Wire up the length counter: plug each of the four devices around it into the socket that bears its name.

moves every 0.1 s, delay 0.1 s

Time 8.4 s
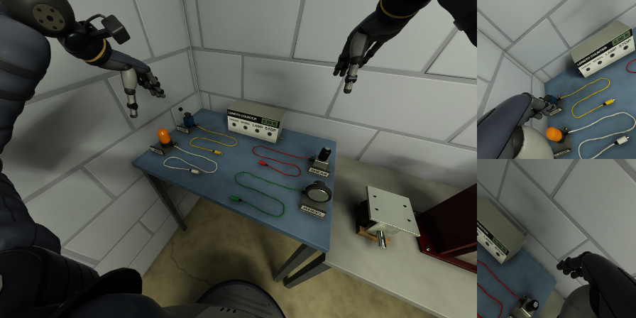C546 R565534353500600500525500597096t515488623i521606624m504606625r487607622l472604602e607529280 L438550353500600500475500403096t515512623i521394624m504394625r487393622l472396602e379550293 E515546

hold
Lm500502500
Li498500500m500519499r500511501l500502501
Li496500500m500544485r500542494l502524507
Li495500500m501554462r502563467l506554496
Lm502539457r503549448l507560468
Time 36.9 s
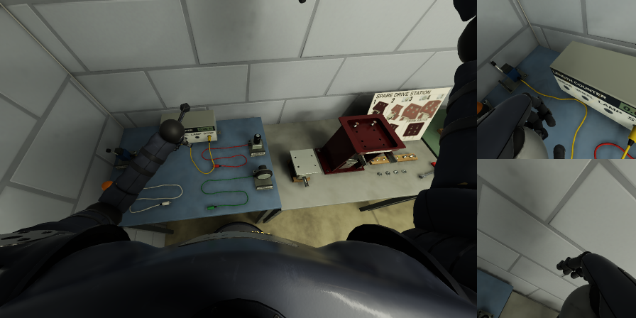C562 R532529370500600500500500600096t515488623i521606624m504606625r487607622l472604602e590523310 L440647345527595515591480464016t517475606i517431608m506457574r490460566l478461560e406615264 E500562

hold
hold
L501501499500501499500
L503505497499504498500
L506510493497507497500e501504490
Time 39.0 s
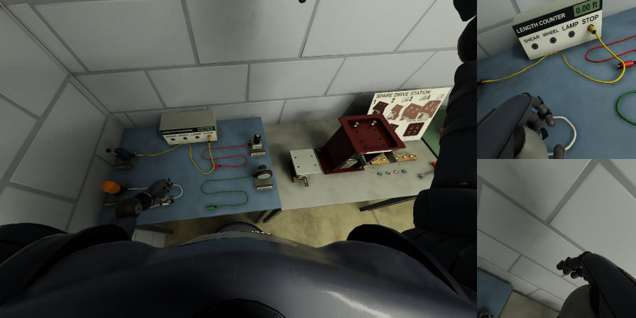C562 R532529370500600500500500600096t515488623i521606624m504606625r487607622l472604602e590523310 L425674297532595500526492404016t517475606i517431608m506457574r490460566l478461560e417613197 E500562

L478500480504504509500e505486480
L484499486503503507500e503490486
L491500492501501504500
L497500497
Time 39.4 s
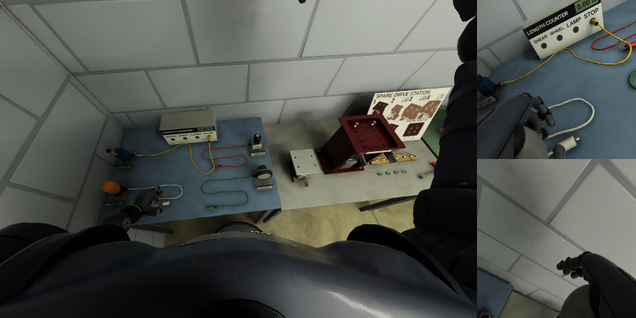C562 R532529370500600500500500600096t515488623i521606624m504606625r487607622l472604602e590523310 L416674289520598504521500402016t517475606i517431608m506457574r490460566l478461560e419607187 E500562

hold
hold
L500505500t500497500i500504500
L500510500i500503499
L500516501500501500500i500503500
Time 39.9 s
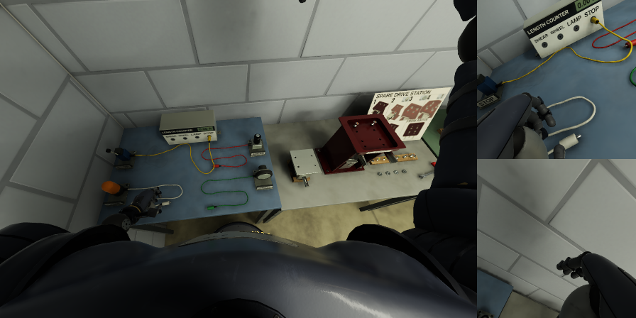C562 R532529370500600500500500600096t515488623i521606624m504606625r487607622l472604602e590523310 L416675289520598504522500402015t517474606i517432608m506457574r490460566l478461560e419607187 E500562

L500520501i500503499
L500520500t500495498i501506497m500500497r500500497l501500498
L500518500t500501500i500501500m500499500r500501500l501500500
L500513500t500501501m500500501r500500501
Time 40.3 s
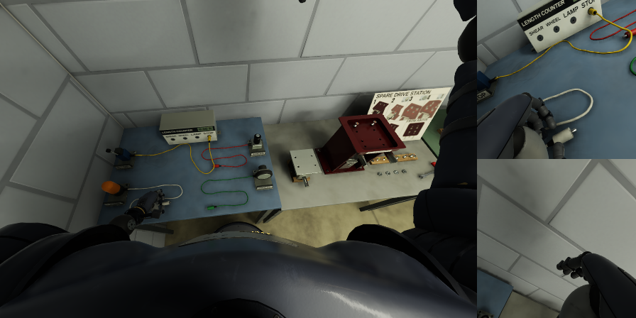C562 R532529370500600500500500600096t515488623i521606624m504606625r487607622l472604602e590523310 L416683289520598504521500402009t517471606i518436606m506457573r490460565l479461559e419608189 E500562

L500508500i499497502
hold
L500504499500501500500
Lt500496501i500504501
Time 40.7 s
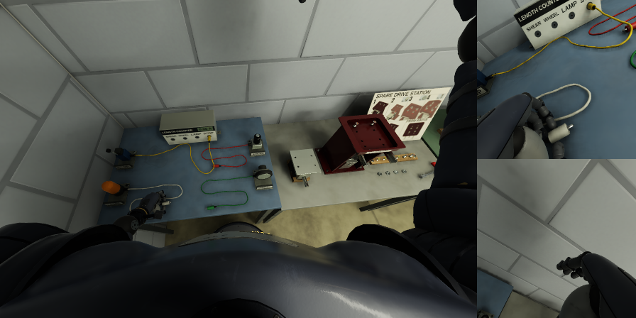C562 R532529370500600500500500600096t515488623i521606624m504606625r487607622l472604602e590523310 L416686289520598504521500402010t517471606i518436607m506457574r490460566l479461560e418609191 E500562

L500503500500500500500
Lt500496501i500505501
L500504499t500497501i501505500
Li501506499
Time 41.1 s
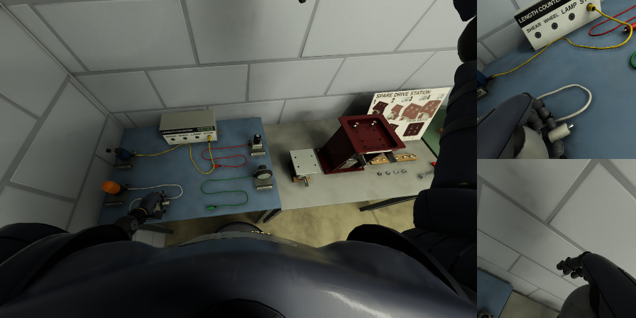C562 R532529370500600500500500600096t515488623i521606624m504606625r487607622l472604602e590523310 L416686289519598505520501402006t517468606i518438608m506457574r490460566l479461560e418609190 E500562

Lt500501499i500503498
Lt500496497i501507496m500500498r500500498l500500498
Lt501491496i502510495m500500497r500500497
Lt501490496i502511495m500500497r500500497l500500497
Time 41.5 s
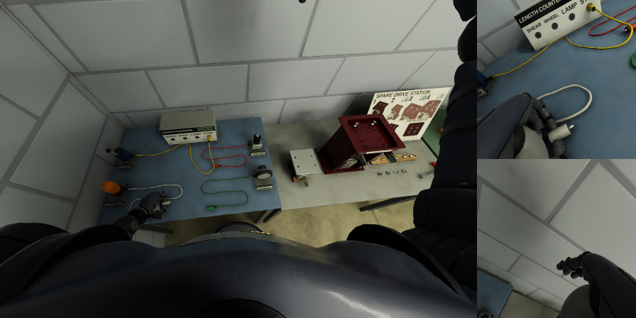C562 R532529370500600500500500600096t515488623i521606624m504606625r487607622l472604602e590523310 L416686290519598505520501402004t518468605i518440607m507457573r490460566l479461559e418609190 E500562

Lm500500497r500500497
Lt501491496m500500497r500500497l501500498
Li502511495m500500497r500500497l501499498
Lt501491496m500500497r500500497l501499498
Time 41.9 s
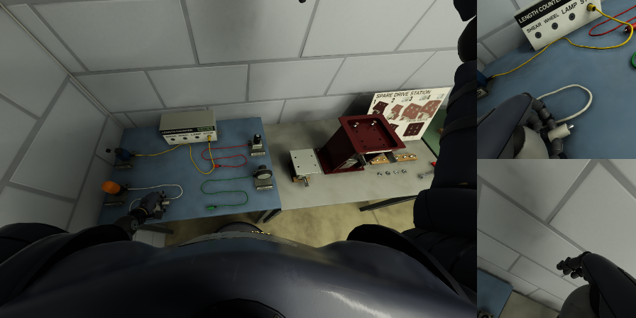C562 R532529370500600500500500600096t515488623i521606624m504606625r487607622l472604602e590523310 L416686290519598505520501402002t518466605i518441607m507457569r490460562l479461556e418609190 E500562

L501501497m500500497l500500498
L501498497m500500497r500499497l500500498
L501492499499499500500
L502484502499497499500t501490496m500499498l500499498
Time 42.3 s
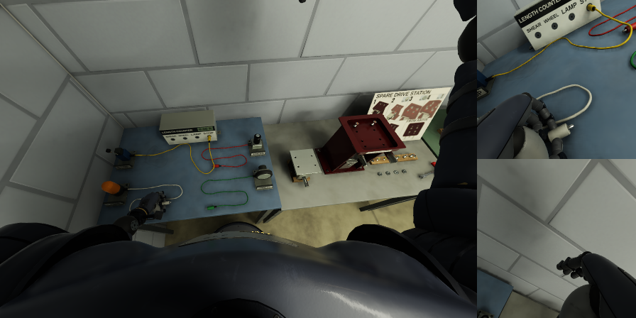C562 R532529370500600500500500600096t515488623i521606624m504606625r487607622l472604602e590523310 L416686289519598505520501402002t518466605i518441608m507457565r490460558l479460553e418609190 E500562

L504476507499493499500t501493497i502509496r499499499
L506472512498489498500t500496499i501506498e521508502
L508470515498486497500m500499499r500499499l500499499e515509506
L509470517498484497500r500499499e511510509
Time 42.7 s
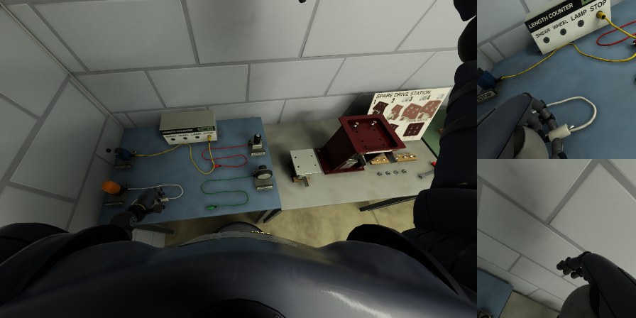C562 R532529370500600500500500600096t515488623i521606624m504606625r487607622l472604602e590523310 L417677292521598505530498405003t518466606i519441608m507456563r490458557l478459551e425611190 E500562

L509472519498483497500r500498499e509512514
L510474520497483497500t501494497i502507496e506514519
L512480523497483497500t501493496i502508495e505516525
L515486526498482496500t501492496i501509495e504517530
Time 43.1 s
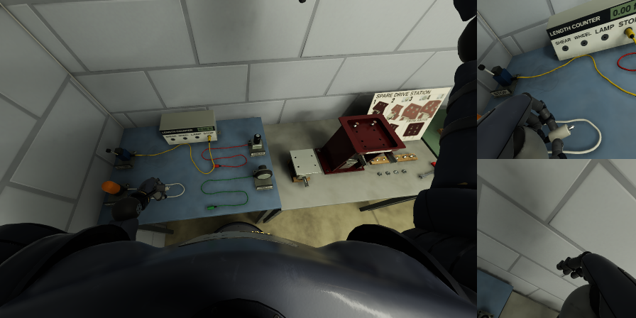C562 R532529370500600500500500600096t515488623i521606624m504606625r487607622l472604602e590523310 L422664300524597507552494415004t517466606i518441609m507455563r490457556l478458551e429616195 E500562

L516492528498482496500t501491496i501510495e504518535
L517497531497482497500t501490495i502511494e504518540
L518500532497482497500t501491496i502510495e504516543
L519500532498482496500t501492497i502509496e503513544
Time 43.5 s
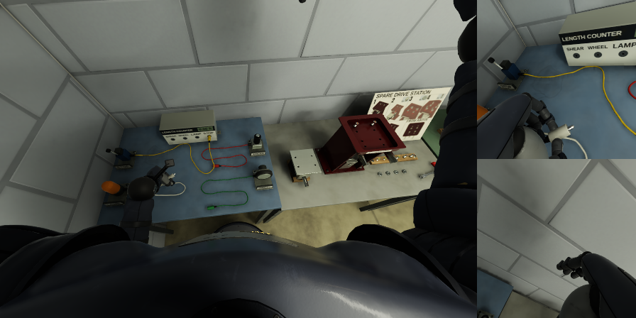C562 R532529370500600500500500600096t515488623i521606624m504606625r487607622l472604602e590523310 L428660312526596510572488432003t517466606i518441608m507455563r490457556l478458551e430623210 E500562

L518500531498482496500t501491496i502510495e502510544
L518499531498483497500t501492497i501509495e502507546
L518500531498483497500t501494497i501508495e503505546
L518501531498482496500t501492496i502509495e503503547
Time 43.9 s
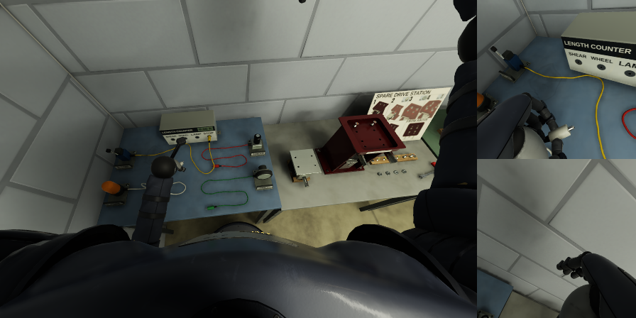C562 R532529370500600500500500600096t515488623i521606624m504606625r487607622l472604602e590523310 L436661326527595514587482454003t517466606i518441608m507455563r490457556l478458551e432628229 E500562

L517504530497482496500t501493497i502508496e503500546
L515509529497483497500t501495498i501507497e503497543
L513515528498483497500t501494497i501508496e503495540
L510522527498482496500t501492497i501509495e503493537
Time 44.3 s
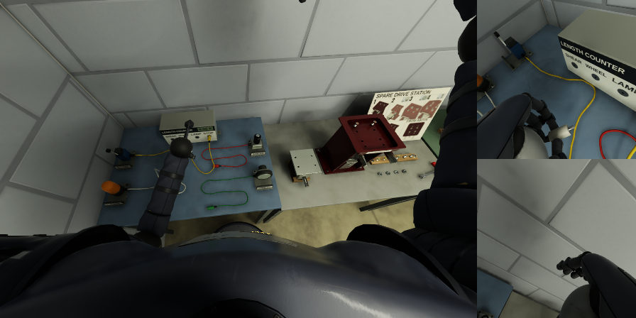C562 R532529370500600500500500600096t515488623i521606624m504606625r487607622l472604602e590523310 L444662339527594518595476479003t517466606i519441609m507455563r490457556l478458551e433628248 E500562

L509525525498483496500t501491496i502510494e502492534
L507523521498486497500t501490495i502511493e500491531
L505518516499489498500e499492525
L503512511499492499500e499494517
